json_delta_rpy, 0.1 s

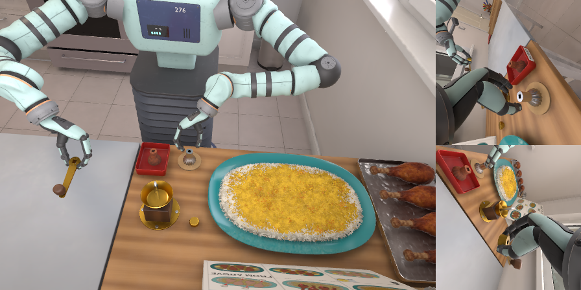R 567 -157 179, 47 1 -88, 4 100 3, 18, tips 13 22 104, 18 53 105, 3 51 105. L 397 90 74, 39 7 -92, -34 94 -7, 35, tips 12 -15 105, 17 -63 105, 3 -63 105. Base. Camera 968 152 728, -66 3 -75, -4 100 7

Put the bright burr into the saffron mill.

{"right": {"grip": 0.04}, "left": {"position": {"x": -0.1, "y": -0.2, "z": -8.1}}}
